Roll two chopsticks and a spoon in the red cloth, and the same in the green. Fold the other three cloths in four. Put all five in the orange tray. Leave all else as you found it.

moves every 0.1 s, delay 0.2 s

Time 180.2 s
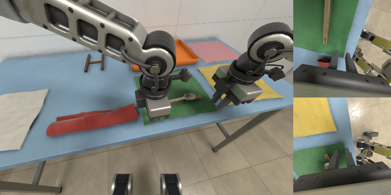C549 R555577309499600504521505402020e614508266 L499577297499600504521504402021e433494299 E500549

hold
hold
hold
R500501500 L500502500
R500504500 L500504500
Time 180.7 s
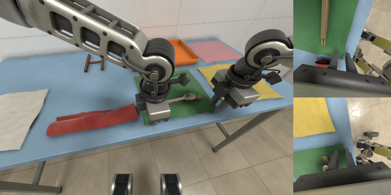C549 R555579308499600505521505402020e614509266 L500579296499600504521504402021e434495300 E500549

R500506500 L500506500
R500507500 L500507500
R500506500 L500506500
R500505500 L500504501
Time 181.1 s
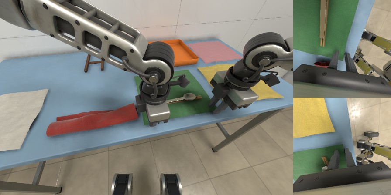C549 R555580308499600504521505402020e614509266 L500580296499600504521504402021e434496300 E500549

hold
L500501500
hold
hold
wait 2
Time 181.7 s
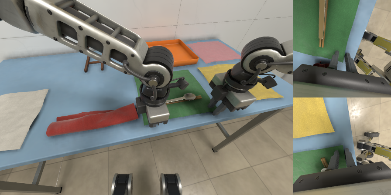C549 R555582308499600505521505402020e614510267 L500582297499600504521504402021e434497301 E500549

R500501500 L500501500
R500502500
L500502500
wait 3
R500502501500500500496 L500502501500500501496
L499501502
R499501502500500500495 L499501503501500500494
R499501504500500500495 L499501504
R499501503500500500495 L499502503500500500496
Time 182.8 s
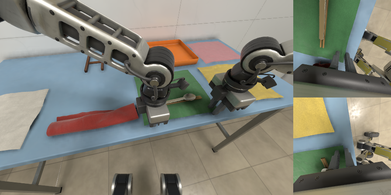C549 R555582308499600504521504402017e614510267 L499582297499600504521504402017e435497301 E500549

R500502502500500500496 L499502503
R500502503 L499502502500499500497
R500502503500500500497 L499502503
R500502502 L499502503500500500497
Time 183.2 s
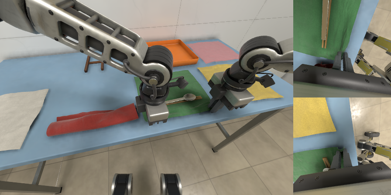C549 R555582310499600504521505402009e614510268 L499582298499600505521505402002e434497301 E500549

hold
hold
R501502501499500500497 L499503500499500501504
R501503501499500500504
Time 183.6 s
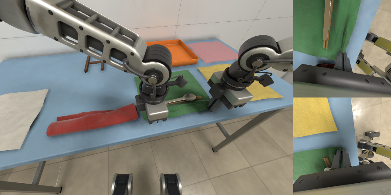C549 R555582310499600505522505402006e613510269 L499582299500600505522505402002e434498301 E500549

R501504500500500500504 L499502501
R501503499
L499503500500500500500
R501503500
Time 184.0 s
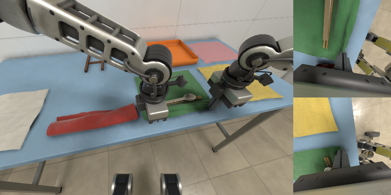C549 R555582310499600505522505403002e613510268 L499582299499600504521504402002e434498301 E500549

hold
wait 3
R501500500
R501497500
R501495500
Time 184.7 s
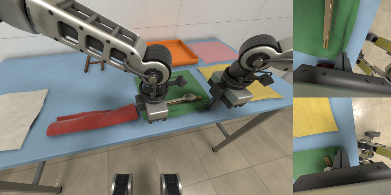C549 R555582310499600505522505403002e613510269 L499582299500600505521505402002e434498301 E500549

R501494500499501499510
R500495501
R499497502498500499511
R499498504497500499500
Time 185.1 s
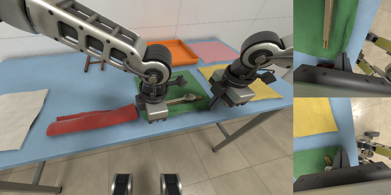C549 R555580310499600504521504402012e613509268 L499582299499600505521505402002e434498301 E500549

R499499505497500499505
R499500505498500500500
R500500503499500500500
R500500502
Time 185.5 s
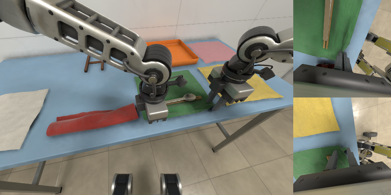C549 R554579312500600500521500402028e611508271 L499582299499600505521505402002e434498301 E500549

hold
hold
hold
R500501498
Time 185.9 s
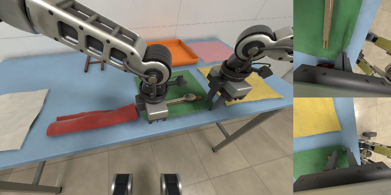C549 R554579313500600500521500402028e611508271 L499582299499600505521505402002e434498301 E500549

R501501496
R501502496
R501503497
R501505498
R500506499
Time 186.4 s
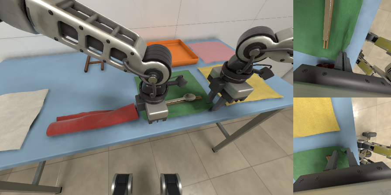C549 R555579311500600500521500402028e612508271 L499582299499600505521505402002e434498301 E500549

R500506500
R500505500
hold
hold
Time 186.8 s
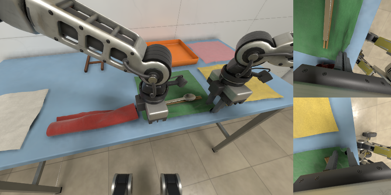C549 R555581311500600500521500402028e612509271 L499582299499600505521505402002e434498301 E500549

hold
hold
R500500501
hold
hold
R500500501
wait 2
R500500500499500500495
hold
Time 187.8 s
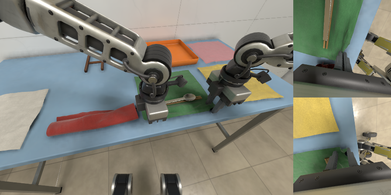C549 R555582311500600500521500402028e612509271 L499582299499600505521505402002e434498301 E500549

R499500500500500500497
hold
hold
hold
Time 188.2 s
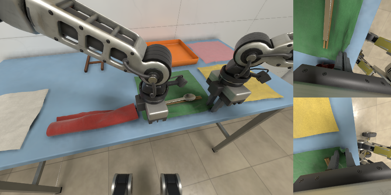C549 R555582311500600499521499402020e612509271 L499582299499600505521505402002e434498301 E500549

R500500501500500500496
hold
R500501500
hold
R501500500500500500496
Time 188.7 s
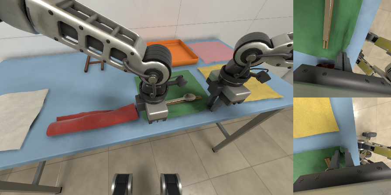C549 R555582311500600499521499402016e612509271 L499582299499600505521505402002e434498301 E500549

hold
R500500500
hold
R500500500500500500496
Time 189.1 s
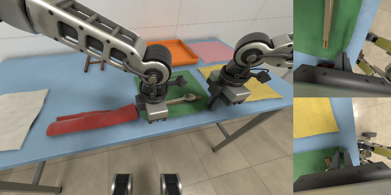C549 R555582311500600499521499402012e612509271 L499582299499600505521505402002e434498301 E500549

hold
R500500500500500500497
hold
R500502500
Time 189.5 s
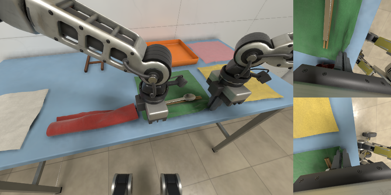C549 R555581311500600500521500402002e612509271 L499582299500600505521505402002e434498301 E500549

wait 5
R501500500
R501499501
R500497501
R500495501
R500495501
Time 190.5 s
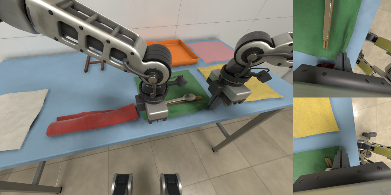C549 R555581311500600499521499402002e612509271 L499582299500600505521505402002e434498301 E500549

R500497501
R500499501
hold
R500500500
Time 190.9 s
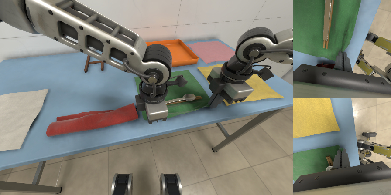C549 R555579311500600500521499402002e612509271 L499582299499600505521505402002e434498301 E500549

hold
L499502500
R500499501499500500500 L499500500498500500500
R500498501498500499500 L499497501497500500500
R499496501497500499500 L499494502495500499500
R499495502497500499500 L499491502494500499500
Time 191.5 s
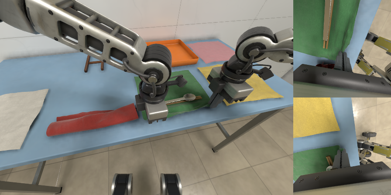C549 R555579312500600499521499402002e611508271 L499582299499600503521504402002e433498301 E500549

R500494504495500499500 L499490503493500499500
R500493504493500499500 L500491504492500499500
R498492505492500498500 L499492505491500498500
R498492506491500498500e486491514 L499492506490500497500
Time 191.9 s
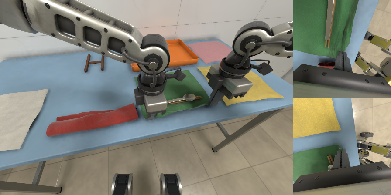C549 R555577313502600494521493402002e610507273 L499579300501600495521495402002e430499301 E500549

R498492507490500498500 L498492507490500498500
R499493507490500498500 L498494507490500498500
R498494508490500497500 L499495508490500498500
R498495509490500497500 L498496508489500498500
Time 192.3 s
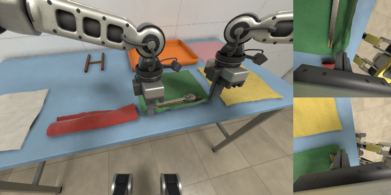C549 R554573315505598478520478405002e603504281 L498575303504598479521479405002e426504302 E500549

R498496509489500498500 L498496509489500497500
R498497509489500498500 L498496510489500497500
R498498510489500497500 L498498509489500498500
R498499510490500497500 L498499509490500498500
